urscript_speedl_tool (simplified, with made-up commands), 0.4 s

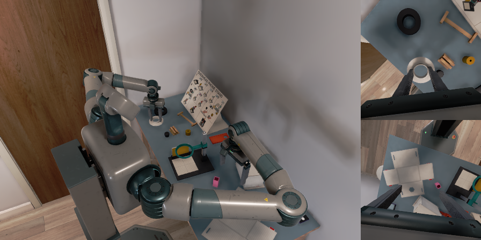R 220 1045 815, 0 100 0, -55 0 83, 128. L -182 1223 1394, 2 100 2, 98 -1 -19, 50. Base. Camera 1317, -1 66 75, 100 2 0

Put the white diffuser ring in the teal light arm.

right: speedl(in_tool([0.000, 0.000, 0.000, 0.00, 0.00, 0.00]), a=5)
right: rq_move(0)
left: speedl(in_tool([-0.173, 0.152, -0.066, -0.03, 0.01, 0.00]), a=5)
left: rq_move(161)
set_base([0.000, 0.000, 0.000])
